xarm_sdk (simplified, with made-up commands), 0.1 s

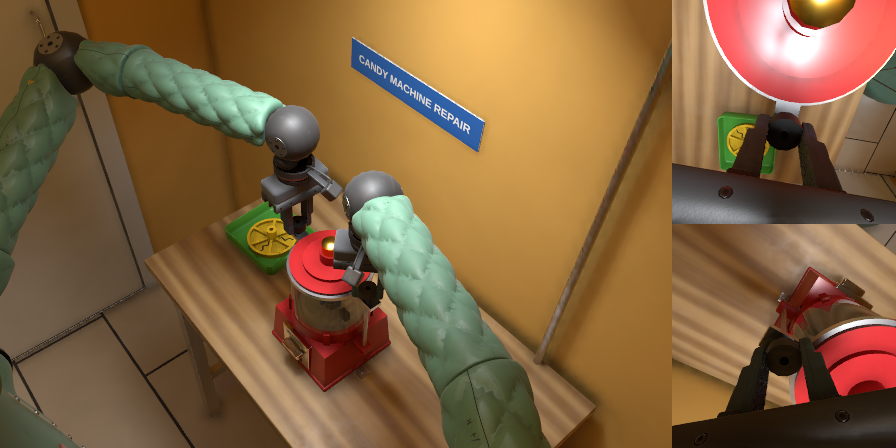R 668 -104 266, 0 0 -100, -69 72 0, 30. L 669 93 267, 0 0 -100, -100 4 0, 29. Base. Camera 206 -578 1121, 44 53 -73, 77 -63 1
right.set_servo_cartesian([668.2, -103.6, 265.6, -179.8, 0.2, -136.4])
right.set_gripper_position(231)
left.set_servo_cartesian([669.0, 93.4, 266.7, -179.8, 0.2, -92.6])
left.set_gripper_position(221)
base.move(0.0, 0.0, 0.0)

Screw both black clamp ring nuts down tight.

right.set_servo_cartesian([668.2, -103.6, 265.3, -179.8, 0.1, -163.9])
right.set_gripper_position(143)
left.set_servo_cartesian([670.2, 93.4, 266.3, -179.9, 0.2, -120.3])
left.set_gripper_position(137)
base.move(0.1, 0.0, 0.0)
